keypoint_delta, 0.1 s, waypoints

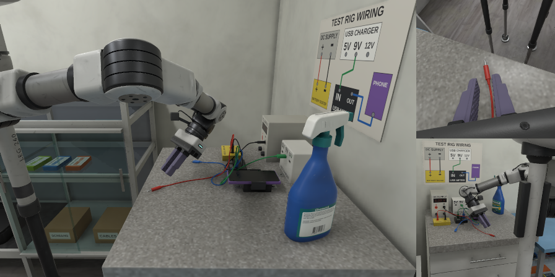R -118 318 626, -60 69 -41, -57 0 82, 20. Base. Camera 373, 0 34 94, 100 0 0

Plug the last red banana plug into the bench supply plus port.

R480520485500500500500500500 B500500500
